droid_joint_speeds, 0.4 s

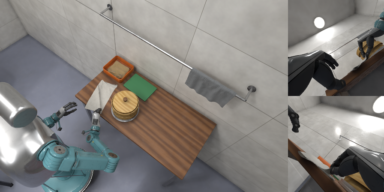R joints 51 41 -104 104 -78 -61 129, 470 -71 27, 75 42 -50, 44 25 86, 0, tips 15 40 125, 22 50 126, 5 49 126. L joints -20 3 -15 94 -6 46 2, 381 95 6, 92 -30 -26, -25 7 -97, 49, tips 15 -15 124, 21 -79 126, 4 -79 126. Torso joints 295. Base. Camera 120 -666 1372, 42 27 -87, 61 -79 6

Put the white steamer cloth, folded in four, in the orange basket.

[0.00, 0.00, 0.00, 0.00, 0.00, 0.00, 0.01, 1.00, 0.000, 0.000, 0.000, 0.000, 0.000, 0.000, 0.000, 0.000, 0.000, 0.17, 0.40, -0.49, -0.02, 0.87, 0.04, -0.69, 0.48, 0.000, 0.000, 0.000, 0.000, 0.000, 0.000, 0.000, 0.000, 0.000, 0.001, 0.000, 0.000, 0.000]
